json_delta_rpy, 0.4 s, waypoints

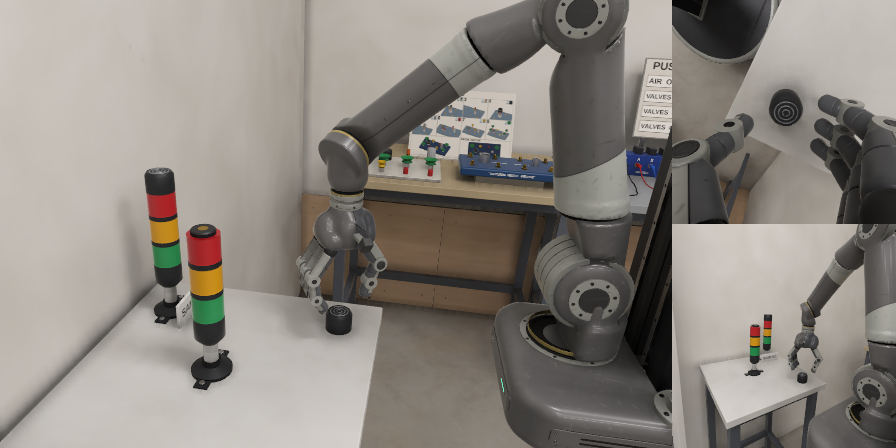R 444 -102 83, 0 0 -100, 89 47 0, 73, tips 0 -49 175, 30 47 178, 0 48 178, -30 47 178. Base. Camera 338 769 591, 13 -91 -39, -99 -16 4

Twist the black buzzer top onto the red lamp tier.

{"arm": {"position": {"x": -0.2, "y": 0.0, "z": -52.4}, "rotation": {"roll": 0.0, "pitch": 0.0, "yaw": -0.1}, "thumb": {"thumb_x": 0.0, "thumb_y": -0.3, "thumb_z": 0.0}, "index": {"index_x": 0.0, "index_y": 0.1, "index_z": -0.1}, "middle": {"middle_x": 0.0, "middle_y": -0.6, "middle_z": 0.1}, "ring": {"ring_x": 0.0, "ring_y": -0.1, "ring_z": 0.0}}}
